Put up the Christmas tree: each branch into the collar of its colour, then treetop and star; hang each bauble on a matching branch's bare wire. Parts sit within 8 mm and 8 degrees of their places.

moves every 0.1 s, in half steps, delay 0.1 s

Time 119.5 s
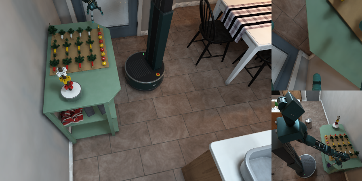C558 R403783639500600500411500455148t500416653i573542653m427542653e450707623

hold
R492498489500504504500t500506500i495497500m505497500
R481498473500512509500t500512500i490494500m510494500
R467496452500522516500t500511500i490494500m510494500
R454492431498530524500t500509500i491495500m509495500
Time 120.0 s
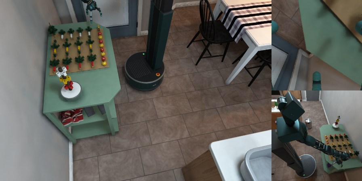C558 R400782635495600500408495461134t500425653i565538653m435538653e450707622

R450490417497536526500t500506500i491495500m509495500
R452490411497538526500t500505500i491495500m509495500
R456486406493540524500t500505500i491495500m509495500
R464484404490542522500t500507500i491495500m509495500
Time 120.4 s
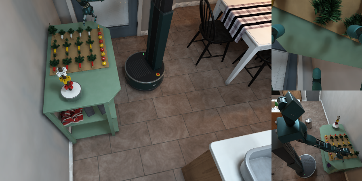C558 R388780617476597502404477487111t500433653i554531653m446531653e450708615

R470482403486544520500t500508500i490494500m510494500
R474478403484544516500t500508500i490494500m510494500
R481474404481544513500t500508500i490494500m510494500
R486470403481546510500t500508500i490494500m510494500
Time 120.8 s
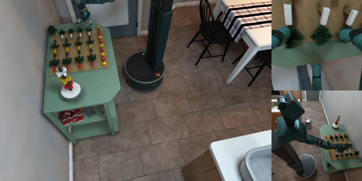C558 R382775595464593503409465521087t500443653i543525653m457525653e451709607

R493468402478546506500t500508500i489494500m511494500
R499464403476544502500t500509500i489494500m511494500
R505460406474542497500t500512500i489493500m511493500
R511456407472542493500t500512500i495497500m505497500
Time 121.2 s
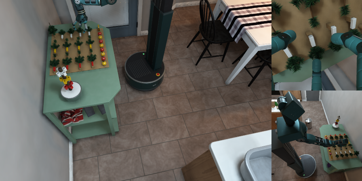C558 R381768573462592500424468556061t500454653i530518653m470518653e453710600

R514456414473538491500t500513499i495497499m505497499
R517458420473534487500t500513499
R516464435476528489500t500508498i487493496m513493496
R512474454483520493500t500501500i499499500m501499500
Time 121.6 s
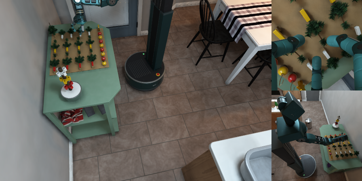C558 R384758555468594491441488580040t500470652i524514652m476514652e454709594

R508486474491510495500t500501500i499499500m501499500
Rt500512496i490494495m510494495
Rt500501501i503502501m497502501
Rt500499502
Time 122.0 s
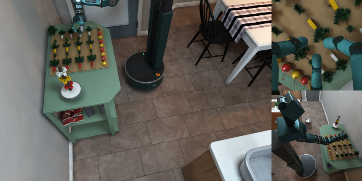C558 R385756550470595488447494584023t500477650i516509649m484509649e455709592

Rt500495502
R500504500
R500516500e500516500
R500530500e500534500
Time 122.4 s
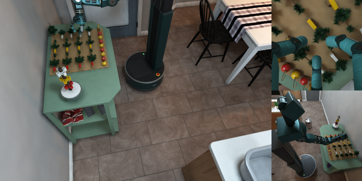C558 R385756550470595488447494584038t500473652i523513652m477513652e455709593

R500544500e502544501
R500552500e502544501
R500550500e502542501
R500542500e500542500
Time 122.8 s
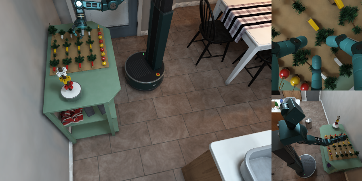C558 R385767550470595488446494584038t500473652i524514652m476514652e455718593

R500540500e500542500
R500542500e500542500
R500542500e500542500
R500540500e500542500
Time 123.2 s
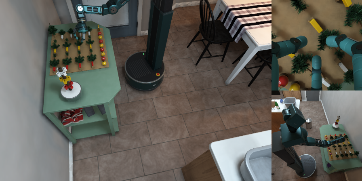C558 R385776550470595488446494584038t500473652i524514652m476514652e455727593

R500540500e500542500
R500534500e500542500
R500520500e499532502
hold
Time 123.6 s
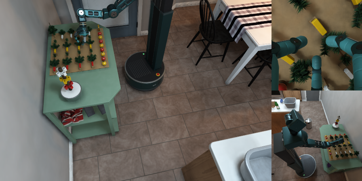C558 R385784550470595488447494584038t500473652i524514652m476514652e455736593

hold
hold
hold
R512500484495504493500
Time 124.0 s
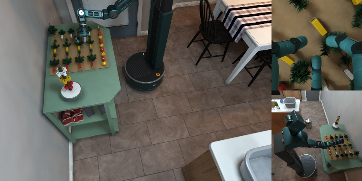C558 R385784550470595488446494584038t500473652i524514652m476514652e455738593

R526498462489510487500
R538494441484516480500
R548492426479518472500
R557490420476520468500
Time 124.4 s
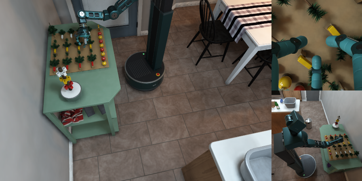C558 R392783540480596481454508589038t500473652i524514652m476514652e456738590

R561490417477520467500
R555490423479520468500
R551488430480518470500
R539492446483512477500
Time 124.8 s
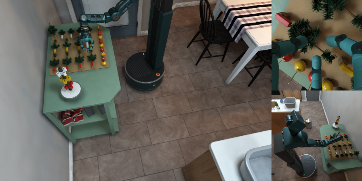C558 R405781522500594467473532591038t500473652i524514652m476514652e459739586

R526494466488508484500
R513498485496504491500
hold
R500500500
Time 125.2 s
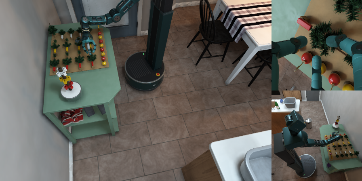C558 R410780515508592461482540590038t500473652i524514652m476514652e460740584

hold
R500502500
R502518497499500502500
R505532491498500503500
R504536489
R502530488
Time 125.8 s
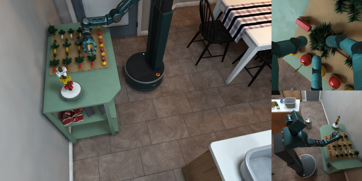C558 R411783514507592460481540590038t500473652i524514652m476514652e461741584

R501522489
R501516494
R501508498
hold
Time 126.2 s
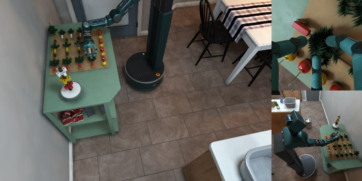C558 R411789512507592460481540590038t500473652i524514652m476514652e462741583

Rt500502500i498499500m502499500
Rt500504500i496498500m504498500
Ri496498500
Rt500504500i496497500m504498500
Rt500504500i496497500m504498500
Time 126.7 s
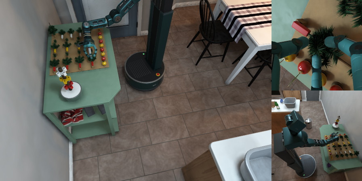C558 R411789512507592460481540590031t500476652i521512652m479512652e462741583

Rt500504500i496497500m504498500
Rt500504500i496497500m504498500
Rt500504500i495497500m504498500
Rt500501500i498499499m501499499
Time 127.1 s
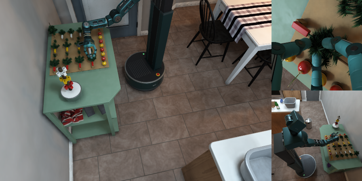C558 R411789512507592460481540590022t500481652i516509653m483510653e462741583

Rt500504498i492496496m507496496
Rt500509495i486492492m513492492
Rt500512494i483490490m516491491
Ri484491491
R499496497503500499500
R500492496506500501500
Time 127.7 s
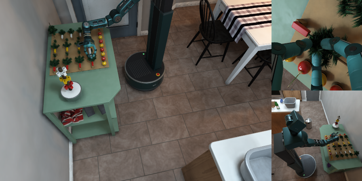C558 R411789512507592461481540590019t500482652i515509652m485509652e462741583

R500490496508500502500
R500490496507500499500
R499484497504500500500
R500478500
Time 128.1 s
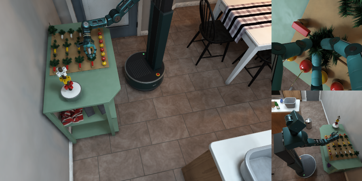C558 R411787511507594465481535592019t500482652i515509652m485509652e461739581

R502474501
R500472500
R500470500
R500470500
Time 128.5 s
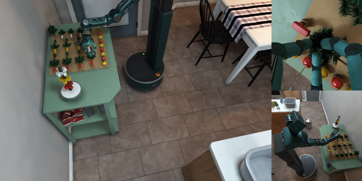C558 R411781511506594466481535592019t500482652i515509652m485509652e461739580

R500482500
hold
hold
R500478500501500498500
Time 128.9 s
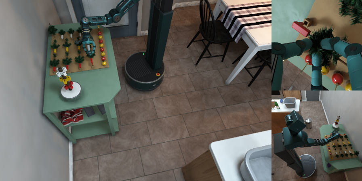C558 R411778511506594466481535592019t500482652i515509652m485509652e461738580

R500456500
R500452500
R500460500
R500476500
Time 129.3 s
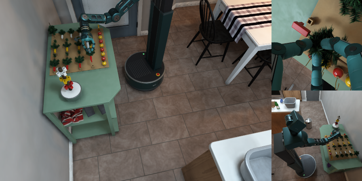C558 R411770511507594466481535592019t500482652i515509652m485509652e460737580

hold
hold
R500500500
R500490500e500490500
R500472500e500474500
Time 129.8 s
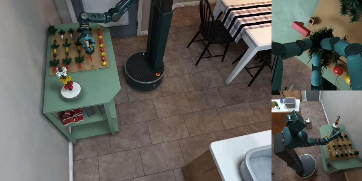C558 R411768511507594466481535592019t500482652i515509652m485509652e459736579

R500458500e500462500
R500452500e500458500
R500454500e500458500
R500462500e500460500
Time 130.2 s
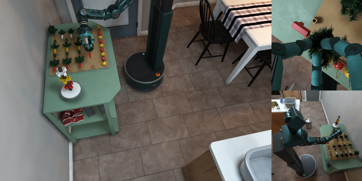C558 R411758511507594466481535592019t500482652i515509652m485509652e459729579

R500476500e502466501
hold
hold
hold
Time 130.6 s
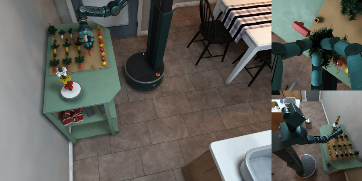C558 R411754511507594466481535592019t500482652i515509652m485509652e459722579

hold
hold
B499500502
B497500511
Rm514491493 B493500525
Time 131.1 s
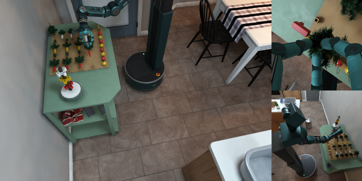C558 R411754511507594466481535592019t500482652i515509652m485509652e459722579

R504498498 B488500540
B484499552
R508496498501498503500 B482499562
B480499568
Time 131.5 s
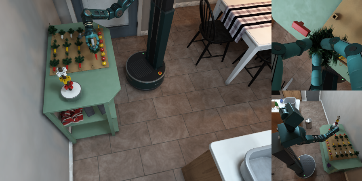C558 R428755500511594467471535589019t500482652i515509652m485509652e469722573

R502500501500500500500 B479499571
B478498573
B479498571
B481499564
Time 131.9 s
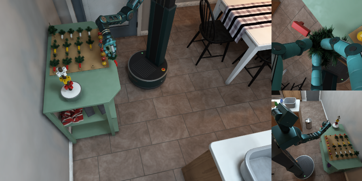C558 R466754484517594470452534581019t500482652i515509652m485509652e489722564

B484499554
B487499544
R494500499m514491492 B490499533
R494500499 B494500518
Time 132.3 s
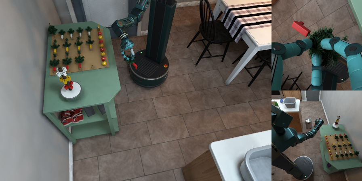C558 R498754478522594474439534571019t500482652i515509652m485509652e507722560

R496500500 B500500507
R496500500 B509500506
B519500513
B528500523
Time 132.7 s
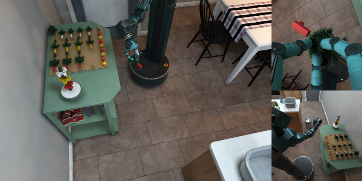C558 R503754476523594474436535569019t500482652i515509652m485509652e509722559

Rm514491492 B537501531
R502504495m514490492 B546501538
Rm514490492 B553502543
Rm514490492 B559502547
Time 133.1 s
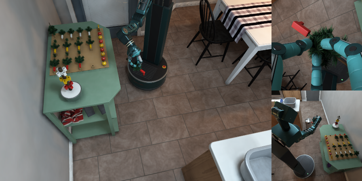C558 R509754459525594476431535563018t500482652i515509652m485509652e509722542

R500502496m514490492 B563503550
Rm514490492 B566503552
Rm514490492 B567503554
Ri485490491m514490492 B567503553
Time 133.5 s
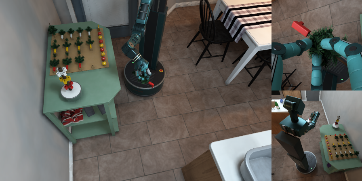C558 R524754430529594480422535552018t500482652i515509652m485509652e511722512

R502500501i485490491m514490492 B566503552
Ri485490491m514490492 B563503549
Ri485490491m514490492 B558503546
Ri485490491m514490492 B552503540
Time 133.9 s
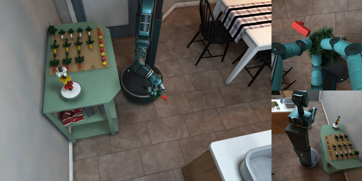C558 R544754401531594485415534539018t500482652i515509652m485509652e518722481

Ri485490491m514490492 B544502533
Ri485490491m514490492 B536502526
Ri485490491m514490492 B527501520
R498496504i485490491m514490492 B517501512
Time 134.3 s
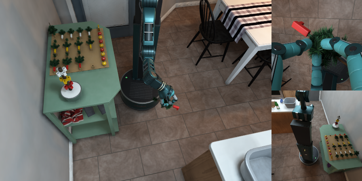C558 R560755384533594489411534529018t500482652i515509652m485509652e526722460

R496496504i485490491m514490492 B507501504
Ri485490491m514490492 B502501496
Ri485490491m514490492 B502501486
Ri485490491m514490492 B505501475
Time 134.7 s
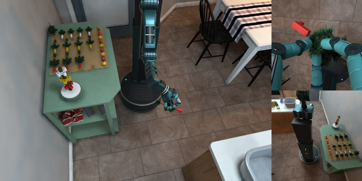C558 R563754380533594490410534528018t500482652i515509652m485509652e527722455

R498502496i485490491m514490492 B508501464
R496504494i485490491m514490492 B510500453
Ri485490491m514490492 B511500444
R496498500i485490491m514490492 B512500437
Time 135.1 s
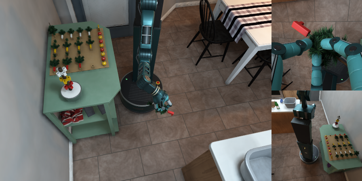C558 R546754375531594486413534536018t500482652i515509652m485509652e517722453

Ri485490491m513490492 B514500431
R498498502i485490491m513490492 B515500425
R498502499500502500500i485490491m513490492 B516499420
Ri485490491m513490492 B516499417
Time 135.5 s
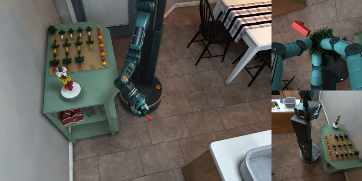C558 R510754369528594480422535553018t500482652i515509652m485509652e498722451

Ri485490491m513490492 B516499417
Ri485490491m513490492 B516499419
Ri485490491m513490492 B516499422
Ri485490491m513490492 B515499426
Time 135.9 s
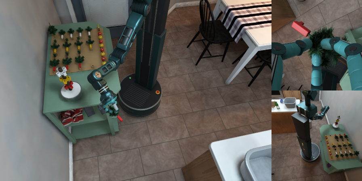C558 R467754371523594474438535570018t500482652i515509652m485509652e475722454

Ri485490491m513490492 B513499432
Ri485490491m513490492 B512500439
R503498500i485490491m513490492 B511500448
Ri485490491m513490492 B509500458
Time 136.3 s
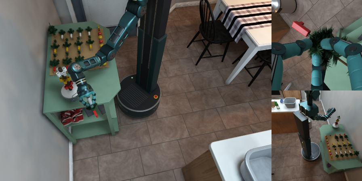C558 R431754381517594470453535581018t500482652i515509652m485509652e456722460

Ri485490491m513490492 B506500468
R504500499i485490491m513490492 B504500480
Ri485490491m513490492 B502500491
R504498498500498500500i485490491m513490492
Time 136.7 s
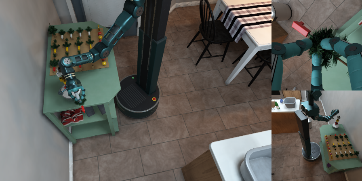C558 R415754388514594468462535586018t500482652i515509652m485509652e448722465

Ri485490491m513490492
Ri485490491m513490492
Ri485490491m513490492
Ri485490491m513490492
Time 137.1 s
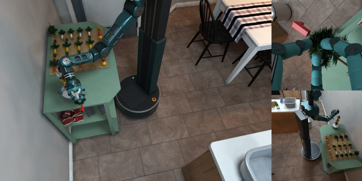C558 R415754388514594468461535586018t500482652i515509652m485509652e447722465

Ri485490491m513490492
Ri485490491m513490492
Ri485490491m513490492
Ri485490491m513490492
Ri485490491m513490492
R494502498499494510500i485490491m513489492
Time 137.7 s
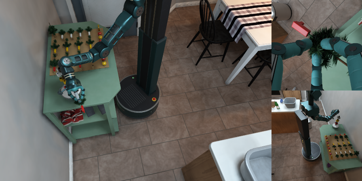C558 R415754388514594468461535585018t500482652i515509652m485509652e447722465

R488506495501486523500i485490491m513489492
R483508493502478537500t500512494i485490491m513489492
R475510489503470548500i485490491m513489492
R472512489505464555500i485490491m513489492
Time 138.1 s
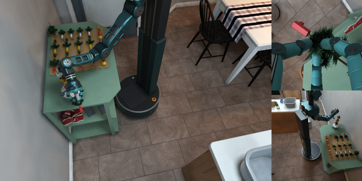C558 R411756387498595470445524580018t500482651i515509652m485509652e448721463

R471512488506462556500i485490491m513489492
R471512490507460555500t500511495i485490491m513489492
R473510492509458553500i485490491m513489492
R474510493511456550500i485490491m513489492
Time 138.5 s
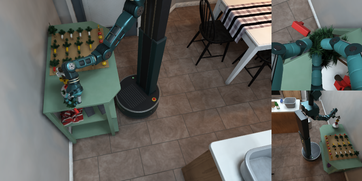C558 R404758385468589469420492559018t500482651i515509652m485509652e451721460

R476510494514454550500i485490491m513489492
R477508496516454549500i485490491m513489492
R480506498518452546500i485490491m513489492
R483504498520450544500i485490491m513489492
